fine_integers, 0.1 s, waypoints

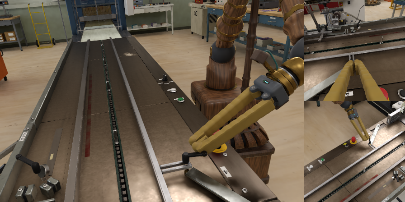R 423 923 69, 81 9 -58, 11 -99 0, 0. Camera 559 1362 412, -6 -90 -44, -99 9 -7
42288,92269,6931,-27428,-1557,-14225,0

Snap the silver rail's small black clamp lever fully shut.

42348,93302,6992,-27219,-1932,-14090,0
